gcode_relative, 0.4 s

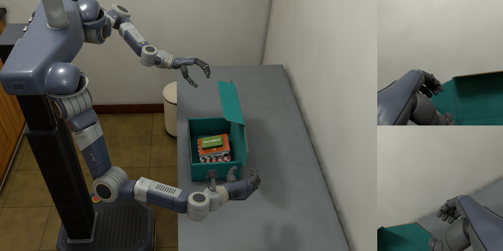R 623 -282 1032, 26 93 -26, 96 -27 1, 43, tips 15 18 124, 21 77 125, 4 76 125, -12 77 122, -28 79 109. L 501 156 1091, 59 -44 -68, -81 -27 -53, 46, tips 15 -16 125, 21 -78 126, 4 -77 125, -13 -78 122, -27 -80 109. Base. Camera 415 -1113 2044, 2 72 -69, 100 -3 0

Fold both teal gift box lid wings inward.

T1 G91 G1 X0.0 Y0.0 Z0.0 A0.0 B0.0 C0.0 S43.6
T2 G91 G1 X3.0 Y50.1 Z-18.1 A-12.6 B4.6 C-3.9 S46.4
